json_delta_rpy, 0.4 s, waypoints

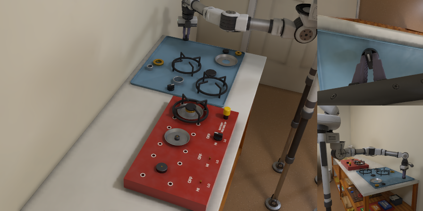R 877 -167 55, 0 0 -100, -91 -40 0, 12. Base. Camera 316 1848 1164, 26 -74 -62, -93 -36 4

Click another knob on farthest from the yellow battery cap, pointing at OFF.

{"arm": {"position": {"x": -0.2, "y": 0.0, "z": 24.8}, "rotation": {"roll": 0.0, "pitch": 0.1, "yaw": 0.0}, "grip": 0.00}, "base": {"forward": -0.2, "left": 0.0, "turn_left": 0.0}}
